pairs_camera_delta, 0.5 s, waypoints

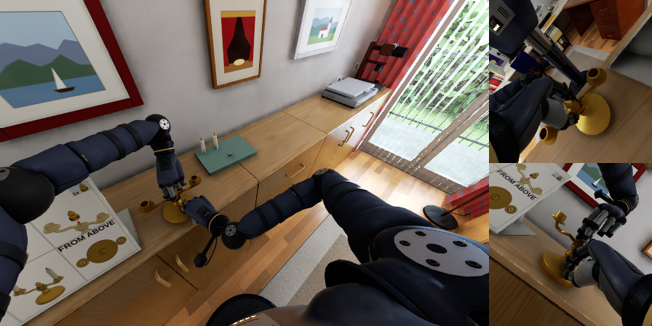R -206 180 594, -54 25 80, -59 -79 -15, 2, tips 15 39 124, 23 56 125, 7 56 125, -10 40 66, -21 39 60. L -248 100 562, -2 70 71, -34 -67 66, 28, tips 14 -25 124, 23 -69 126, 6 -68 125, -10 -41 60, -22 -40 54. Base. Camera 591, 2 -71 -71

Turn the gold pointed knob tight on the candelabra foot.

R: position x=+0 y=+6 z=+7 rotation rx=-0.2 ry=+0.5 rz=-0.5 grip=+20 thumb thumb_x=-1 thumb_y=-20 thumb_z=+3 index index_x=+0 index_y=-1 index_z=+0 middle middle_x=+0 middle_y=+0 middle_z=+0 little little_x=+0 little_y=+0 little_z=+0 | L: position x=-1 y=+1 z=+2 rotation rx=+1.6 ry=-44.3 rz=-44.8 grip=+4 thumb thumb_x=+1 thumb_y=+2 thumb_z=+0 index index_x=+0 index_y=-2 index_z=-1 middle middle_x=+0 middle_y=-1 middle_z=+0 ring ring_x=+0 ring_y=+2 ring_z=+5 little little_x=+1 little_y=+1 little_z=+4 | base forward=+0 left=+0 turn_left=+0.0
